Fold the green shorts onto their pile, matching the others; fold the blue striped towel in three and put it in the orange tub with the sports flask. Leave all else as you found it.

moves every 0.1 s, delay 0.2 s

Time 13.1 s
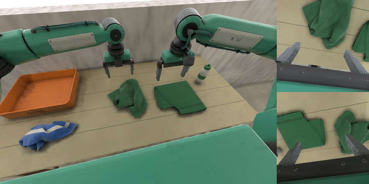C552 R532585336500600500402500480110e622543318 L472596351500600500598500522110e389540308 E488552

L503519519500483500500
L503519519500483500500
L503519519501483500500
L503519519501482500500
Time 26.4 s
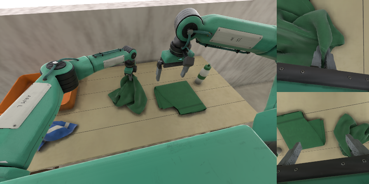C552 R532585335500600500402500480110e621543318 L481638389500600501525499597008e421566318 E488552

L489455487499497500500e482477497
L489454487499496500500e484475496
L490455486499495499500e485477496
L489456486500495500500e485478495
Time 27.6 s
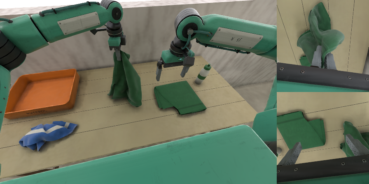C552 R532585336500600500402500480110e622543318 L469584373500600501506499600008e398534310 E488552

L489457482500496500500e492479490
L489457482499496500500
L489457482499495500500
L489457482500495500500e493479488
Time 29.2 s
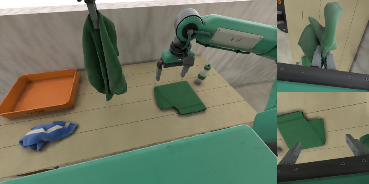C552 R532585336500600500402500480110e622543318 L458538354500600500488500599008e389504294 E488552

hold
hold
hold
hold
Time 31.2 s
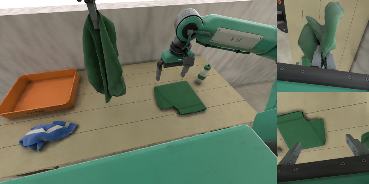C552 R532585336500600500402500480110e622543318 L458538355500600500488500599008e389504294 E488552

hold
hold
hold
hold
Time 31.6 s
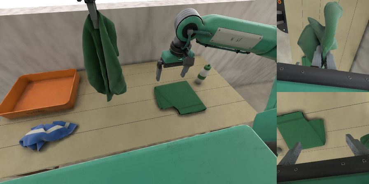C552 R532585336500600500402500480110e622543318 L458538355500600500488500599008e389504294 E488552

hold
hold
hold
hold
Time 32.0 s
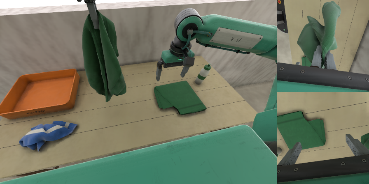C552 R532585336500600500402500480110e622543318 L458538355500600500488500599008e389504294 E488552

hold
hold
hold
hold
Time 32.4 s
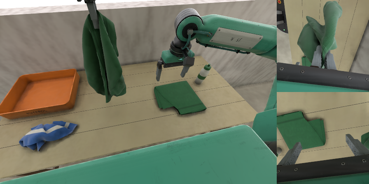C552 R532585336500600500402500480110e622543318 L458538355500600500488500599008e389504294 E488552

hold
hold
hold
hold
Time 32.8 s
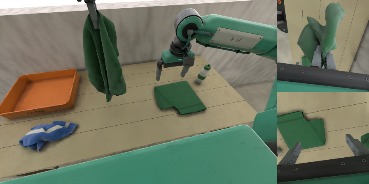C552 R532585336500600500402500480110e622543318 L458538355500600500488500599008e389504294 E488552

hold
hold
hold
hold
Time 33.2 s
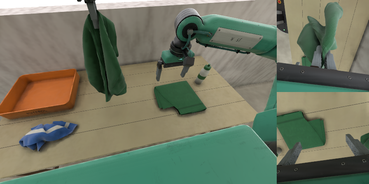C552 R532585336500600500402500480110e622543318 L458538355500600500488500599008e389504294 E488552

hold
hold
hold
hold
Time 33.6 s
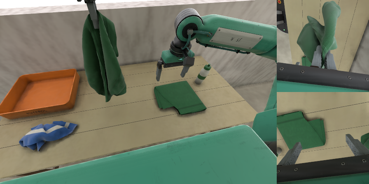C552 R532585336500600500402500480110e622543318 L458538355500600500488500599008e389504294 E488552

hold
hold
hold
hold
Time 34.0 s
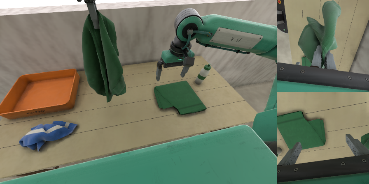C552 R532585336500600500402500480110e622543318 L458538355500600500488500599008e389504294 E488552

hold
hold
hold
hold
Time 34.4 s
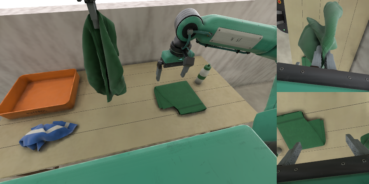C552 R532585336500600500402500480110e622543318 L458538355500600500488500599008e389504294 E488552

hold
hold
hold
hold
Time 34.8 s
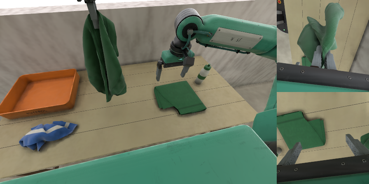C552 R532585336500600500402500480110e622543318 L458538355500600500488500599008e389504294 E488552

hold
hold
hold
hold
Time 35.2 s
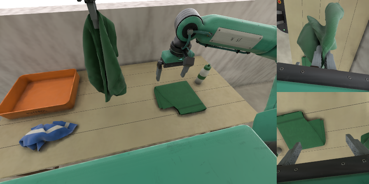C552 R532585336500600500402500480110e622543318 L458538355500600500488500599008e389504294 E488552

hold
hold
hold
hold
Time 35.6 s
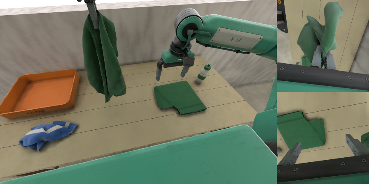C552 R532585336500600500402500480110e622543318 L458538355500600500488500599008e389504294 E488552

hold
hold
hold
hold
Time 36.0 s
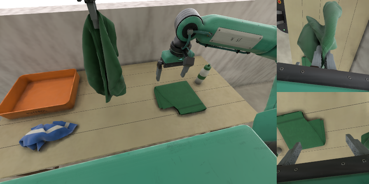C552 R532585336500600500402500480110e622543318 L458538355500600500488500599008e389504294 E488552

hold
hold
hold
hold
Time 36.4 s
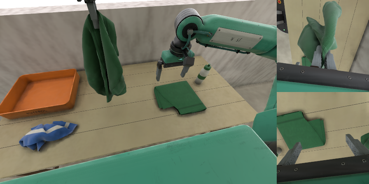C552 R532585336500600500402500480110e622543318 L458538355500600500488500599008e389504294 E488552

hold
hold
hold
hold
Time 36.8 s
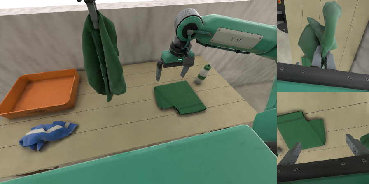C552 R532585336500600500402500480110e622543318 L458538355500600500488500599008e389504294 E488552

hold
hold
hold
hold
hold
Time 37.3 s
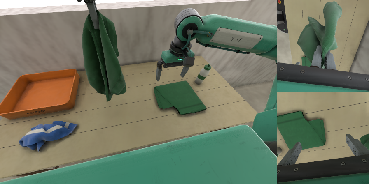C552 R532585336500600500402500480110e622543318 L458538355500600500488500599008e389504294 E488552

hold
hold
hold
hold
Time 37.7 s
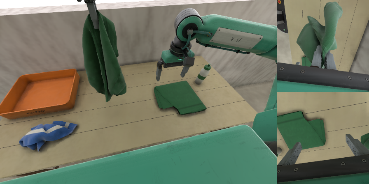C552 R532585336500600500402500480110e622543318 L458538355500600500488500599008e389504294 E488552

hold
hold
hold
hold
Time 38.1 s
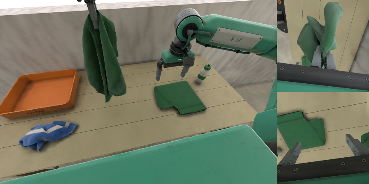C552 R532585336500600500402500480110e622543318 L458538355500600500488500599008e389504294 E488552

hold
hold
hold
hold
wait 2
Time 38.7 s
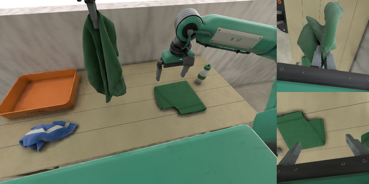C552 R532585336500600500402500480110e622543318 L458538355500600500488500599008e389504294 E488552

hold
hold
hold
hold
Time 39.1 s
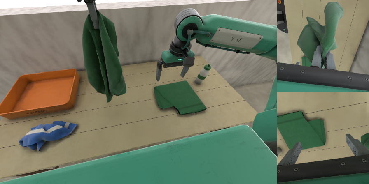C552 R532585336500600500402500480110e622543318 L458538355500600500488500599008e389504294 E488552

hold
hold
hold
hold
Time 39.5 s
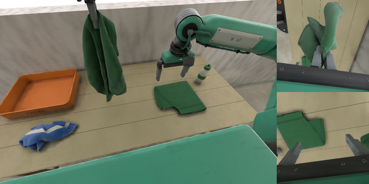C552 R532585336500600500402500480110e622543318 L458538355500600500488500599008e389504294 E488552

hold
hold
hold
hold
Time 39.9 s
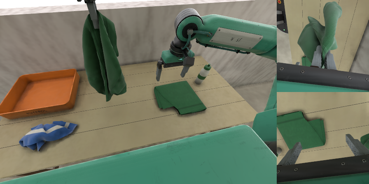C552 R532585336500600500402500480110e622543318 L458538355500600500488500599008e389504294 E488552

hold
hold
hold
hold
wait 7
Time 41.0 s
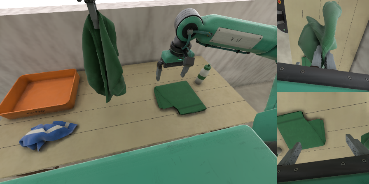C552 R532585336500600500402500480110e622543318 L458538355500600500488500599008e389504294 E488552

hold
hold
hold
hold
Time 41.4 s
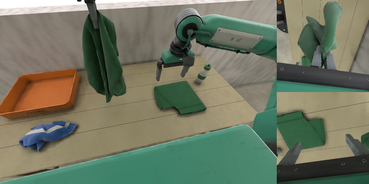C552 R532585336500600500402500480110e622543318 L458538355500600500488500599008e389504294 E488552

hold
hold
hold
hold
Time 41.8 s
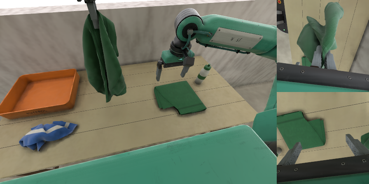C552 R532585336500600500402500480110e622543318 L458538355500600500488500599008e389504294 E488552

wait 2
R497498499498503502500 L498498498500503500500
R495497499495506505500 L498498499500507500500
R493496500493508507500 L498499499501511500500
R492495500491510508500 L498499499501514500500
R491494500491511509500 L497498499500514500500
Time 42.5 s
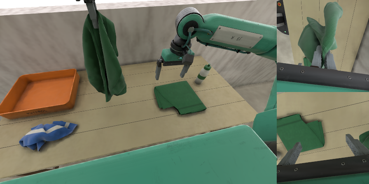C552 R531584336495600495401495486110e622543318 L457538355500600500495500600008e389505294 E488552

R491494500491511509500 L497498500500514500500
R491495500490511509500 L498498500500514500500
R491495501490511509500 L498498499500515500500
R491494501491511509500 L498499499500515500500
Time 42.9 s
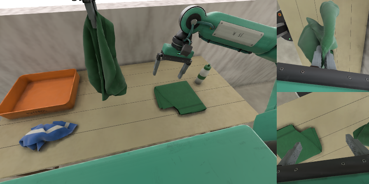C552 R527582337479596482402480505110e624546316 L457538355500600500518500598008e388507295 E488552

R491494501491511509500 L497499499500514500500
R490493501491511509500 L497498499500514500500
R490494501490512509500 L497498500500514500500e502501501
R491494501490511509500 L498498500500514500500
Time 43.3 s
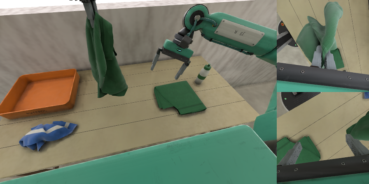C552 R523580338463589474408469524110e626549314 L456538355500600500539500592008e388509296 E488552

R491493502491511509500 L498498499500514500500
R491493502491511509500 L498498499501515500500
R491493502491511509500e505503495 L497499500501515500500e501498500
R491493502490511509500 L497499499500514500500e502493497
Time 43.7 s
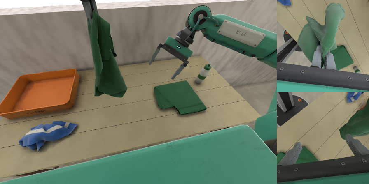C552 R520578339449581470417463542110e628551312 L456538356500600500555500583008e388509296 E488552

R491493502490511509500 L497498499500514500500
R491493502491511509500 L498498499500514500500
R491493503491511509500 L498499500500514500500
R491493503491511509500 L498499500500514500500
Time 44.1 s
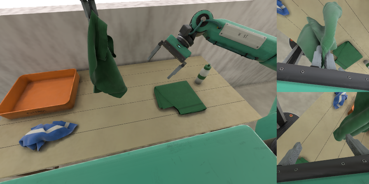C552 R516575341432567469432460562110e631553309 L455538357500600500574500568008e388508296 E488552

R491493503491512509500 L497498499500514500500e501502502
R492493503490512509500 L497498499501515500500
R492492503491511509500 L497498499501515500500
R491492503491511509500 L498499499500514500500e502497499
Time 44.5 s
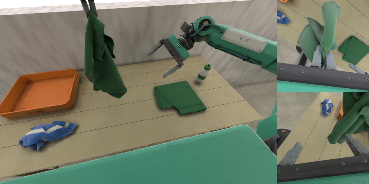C552 R513573342421555473447461575110e633555307 L454538357500600500585500553008e387509296 E488552

R491493504491511509500 L498499500500514500500e503492497
R492493504491511509500 L498498499500514500500
R493493503490511509500 L497498499500514500500
R493493504490511509500 L497499499500514500500
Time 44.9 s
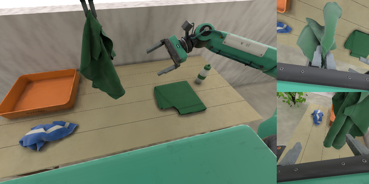C552 R509570345410539481467468589110e635558303 L454538358500600500595500531008e387508295 E488552

R492493504491511509500 L497498500501514500495
R492493505491511509500 L498498500501515500500e502501501
R493492504491511509500 L498498499500515500500
R494493504491511509500 L498498499500514500500
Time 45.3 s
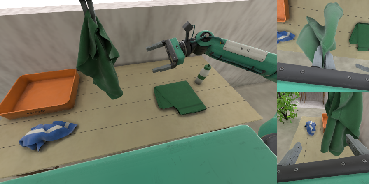C552 R507568347404526490484477596110e637560301 L453538358500600500599500513005e387509296 E488552

R494493505491512509500 L497498499501514500500
R493493505490512509500 L497499499501515500500e501498500
R493493505491511509500 L497499499500514500500e503492498
R495495503493508507500 L498498499500511500500
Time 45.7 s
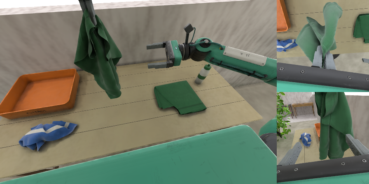C552 R504565350401512504503489599110e638562299 L452538358500600501600500492005e387509296 E488552

R497496502495506505500 L499498499500508500500
hold
L499499499500502500500
hold
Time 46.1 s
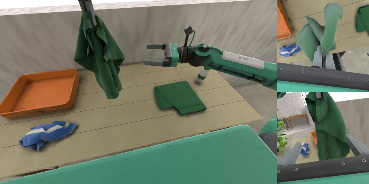C552 R503563352401504514514500599110e638564299 L452538359500600500597500477005e387508295 E488552

L499498498
hold
hold
hold
